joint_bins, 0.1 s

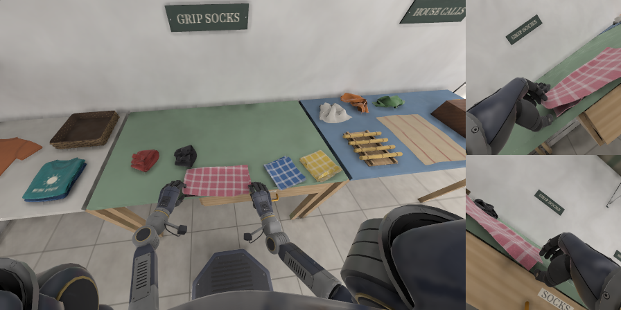R joints -39 -28 9 82 37 39 -25, 410 -134 807, 78 12 -61, 60 9 79, 32, tips 15 24 124, 21 70 125, 4 70 125, -13 70 121, -27 73 109. L joints 16 -24 0 99 82 -31 -88, 431 180 834, 56 -19 -81, -79 17 -59, 32, tips 15 -23 125, 21 -70 125, 4 -70 125, -13 -71 122, -27 -73 109. Torso joints 637. Base. Camera 106 -9 1491, 61 -7 -79, -12 -99 0

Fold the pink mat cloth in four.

126 129 130 126 126 129 131 84 128 128 128 128 128 128 128 128 128 128 128 128 128 128 128 128 128 129 128 128 127 128 85 128 128 128 128 128 128 128 128 128 128 128 128 128 128 128 128 128 128 128
